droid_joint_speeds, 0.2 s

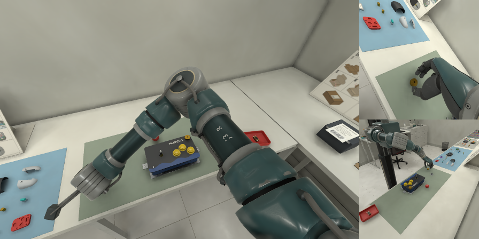R joints 92 1 -120 105 -139 59 -83, 435 181 34, 0 -1 -100, 87 50 -1, 33, tips 15 23 124, 24 71 125, 6 71 125, -10 40 66, -21 39 59. Torso joints 689. Base. Head -20 46. Camera 129 -29 610, 65 -24 -72, -34 -94 0

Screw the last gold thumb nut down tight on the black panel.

[-0.03, 0.00, -0.01, -0.03, -0.02, -0.02, -0.04, 0.65, 0.000, 0.000, 0.000, 0.000, 0.000, 0.000, 0.000, 0.000, 0.000, 0.000, 0.000, 0.000, 0.000, 0.000, 0.000, -0.003, 0.000, 0.000, 0.00, 0.00, 0.00]
